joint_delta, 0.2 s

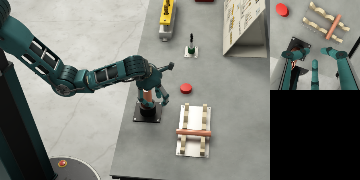R joints -22 28 88 39 -99 99, 519 244 138, 23 7 -97, 34 -94 2, 37, tips 0 -26 152, 24 14 152, -23 13 153. Torso joints 779. Base. Camera 1096 -691 1308, -41 57 -71, 86 51 -8

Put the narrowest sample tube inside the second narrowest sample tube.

R508477492484529379499i500500499m500500500
